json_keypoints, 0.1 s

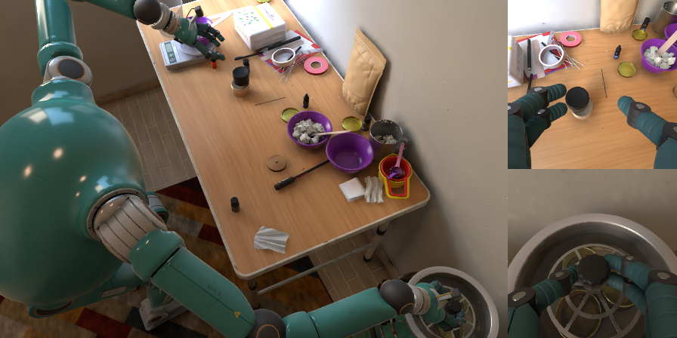R 668 -673 -6, 68 -33 -66, -42 -91 2, 23, tips 0 -20 145, 12 19 146, -12 22 146. L 542 239 220, 68 -29 -67, -38 -92 0, 55, tips 0 37 145, 12 -36 146, -12 -36 146. Base. Camera 163 -665 1030, 25 49 -84, 85 -52 -5
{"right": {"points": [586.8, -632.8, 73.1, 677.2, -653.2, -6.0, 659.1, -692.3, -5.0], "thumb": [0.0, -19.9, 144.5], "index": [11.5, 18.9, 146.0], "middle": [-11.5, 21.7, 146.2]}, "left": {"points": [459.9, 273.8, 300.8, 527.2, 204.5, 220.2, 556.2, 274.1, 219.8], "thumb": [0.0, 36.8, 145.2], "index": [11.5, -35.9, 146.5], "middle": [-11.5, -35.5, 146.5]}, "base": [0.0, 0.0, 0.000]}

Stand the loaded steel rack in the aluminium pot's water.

{"right": {"points": [586.6, -632.1, 71.6, 676.7, -652.1, -8.1, 658.3, -691.8, -7.0], "thumb": [0.0, -20.7, 144.5], "index": [11.5, 19.9, 146.0], "middle": [-11.5, 22.7, 146.2]}, "left": {"points": [460.1, 273.7, 300.8, 527.4, 204.2, 220.3, 556.5, 274.1, 219.9], "thumb": [0.0, 37.0, 145.2], "index": [11.5, -36.1, 146.5], "middle": [-11.5, -36.0, 146.6]}, "base": [0.0, 0.2, 0.000]}
